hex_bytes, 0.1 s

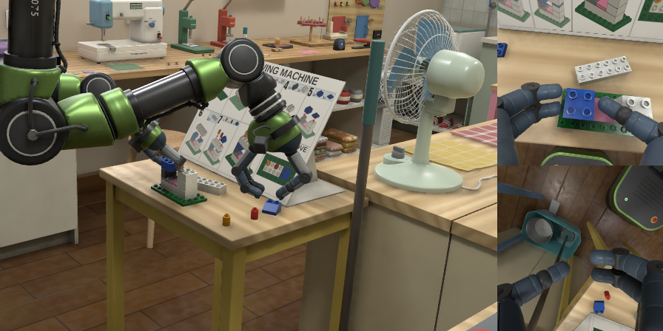R 60 416 1083, -1 100 0, -97 -1 24, 22, tips 0 -20 130, 12 19 130, -12 19 130. L -138 483 1426, 47 73 49, 67 6 -74, 39, tips 0 29 129, 12 -27 130, -12 -27 130. Base. Camera 1323, 2 32 95, 100 -6 0

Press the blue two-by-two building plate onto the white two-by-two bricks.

800800800800800800D3B8008008008008008008008008008217FD7DC800800800B06800800800800800800800800800800800800
